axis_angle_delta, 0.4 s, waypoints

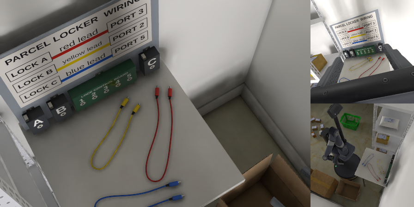R 272 -176 1218, 91 41 -6, 41 -91 -2, 86. Camera 114 162 2192, 40 -12 -91, -31 -95 -1

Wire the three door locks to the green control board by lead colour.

position: 7.8 4.0 -4.3; rotation: 0.43 0.32 0.84 15.9; gripper: 6.2
